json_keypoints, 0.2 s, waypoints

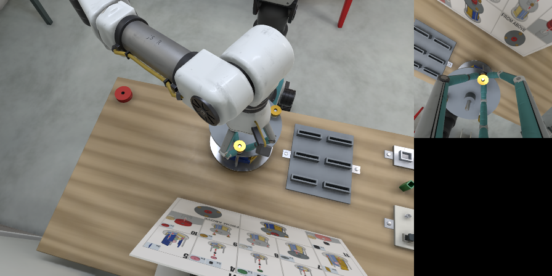R 533 43 147, 0 0 -100, 11 -99 0, 22, tips 0 -17 199, 15 8 200, -14 10 199. Camera 782 75 738, -37 -17 -91, -35 94 -3
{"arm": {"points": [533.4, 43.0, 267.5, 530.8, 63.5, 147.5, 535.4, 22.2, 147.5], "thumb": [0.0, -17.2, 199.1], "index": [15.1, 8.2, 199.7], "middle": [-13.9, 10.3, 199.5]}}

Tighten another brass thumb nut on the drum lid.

{"arm": {"points": [533.1, 44.2, 267.6, 538.8, 56.0, 147.6, 527.7, 31.2, 147.7], "thumb": [0.0, -7.0, 196.0], "index": [0.7, 0.9, 194.5], "middle": [-1.4, -2.3, 193.9]}}
